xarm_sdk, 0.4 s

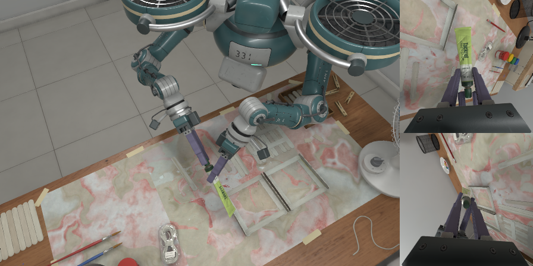R 447 -47 917, 52 63 -57, -70 -6 -71, 23. L 474 -10 888, 47 -29 -83, 82 -21 53, 29. Camera 829 73 1670, -52 -18 -84, -30 96 -2
right.set_servo_cartesian([446.6, -47.2, 916.8, -128.7, 24.6, -58.1])
right.set_gripper_position(242)
left.set_servo_cartesian([474.2, -9.6, 888.4, 147.4, 8.0, 70.5])
left.set_gripper_position(304)

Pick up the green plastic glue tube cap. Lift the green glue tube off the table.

right.set_servo_cartesian([446.6, -47.3, 916.8, -128.7, 24.6, -58.1])
right.set_gripper_position(212)
left.set_servo_cartesian([474.3, -9.6, 888.6, 147.4, 8.0, 70.5])
left.set_gripper_position(278)
